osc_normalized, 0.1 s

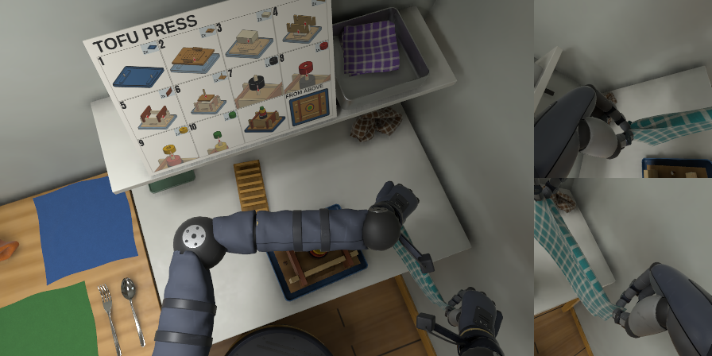R 418 -229 293, 1 -1 -100, 94 -34 1, 0, tips 16 40 123, 16 54 124, 7 45 63, -10 43 56, -22 42 51. L 578 -74 293, 1 0 -100, -87 49 -1, 0, tips 16 -40 123, 17 -54 124, 7 -45 63, -10 -43 56, -22 -42 51. Base. Camera 322 149 1180, 29 7 -96, 26 -97 1

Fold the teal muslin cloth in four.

[0.011, 0.036, 0.020, -0.001, -0.007, 0.063, 0.99, 0.000, 0.000, 0.000, 0.000, 0.000, 0.000, 0.000, 0.000, 0.000, 0.000, 0.000, 0.000, 0.000, 0.000, 0.000, -0.049, 0.080, 0.018, 0.000, -0.010, 0.039, 1.00, 0.000, 0.000, 0.000, 0.000, 0.000, 0.000, 0.000, 0.000, 0.000, 0.000, 0.000, 0.000, 0.000, 0.000, 0.000, 0.000, 0.000, 0.000]
